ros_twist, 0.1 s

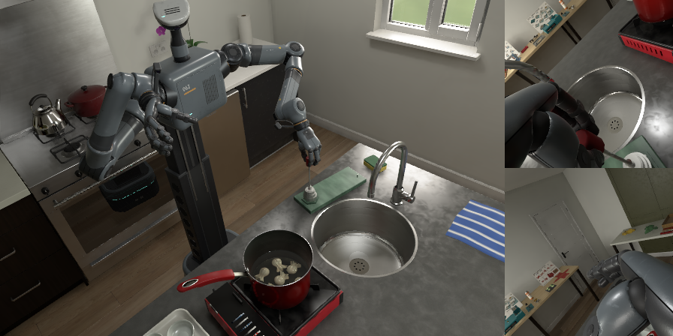R 510 -381 1585, 89 25 -37, 29 -96 5, 96, tips 17 -13 122, 29 106 123, 6 107 125, -18 107 121. L 529 155 1143, -1 1 -100, -96 28 1, 18, tips 17 -29 123, 25 -62 125, 6 -64 124, -13 -42 57. Base. Camera 1239 -839 2100, -57 54 -62, 75 66 -11

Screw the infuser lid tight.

right_twist: {linear: {x: 0.000, y: 0.000, z: 0.000}, angular: {x: 0.00, y: 0.00, z: 0.00}}
right_gripper: {position: 0.096}
right_thumb: {thumb_x: 0.000, thumb_y: 0.000, thumb_z: 0.000}
right_index: {index_x: 0.000, index_y: 0.000, index_z: 0.000}
right_middle: {middle_x: 0.000, middle_y: 0.000, middle_z: 0.000}
right_ring: {ring_x: 0.000, ring_y: 0.000, ring_z: 0.000}
left_twist: {linear: {x: -0.007, y: 0.006, z: 0.000}, angular: {x: -0.01, y: 0.00, z: -1.59}}
left_gripper: {position: 0.003}
left_thumb: {thumb_x: 0.000, thumb_y: 0.000, thumb_z: 0.000}
left_index: {index_x: 0.000, index_y: 0.000, index_z: 0.000}
left_middle: {middle_x: 0.000, middle_y: 0.000, middle_z: 0.000}
left_ring: {ring_x: 0.000, ring_y: 0.000, ring_z: 0.000}
cmd_vel: {linear: {x: 0.000, y: 0.000}, angular: {z: 0.00}}
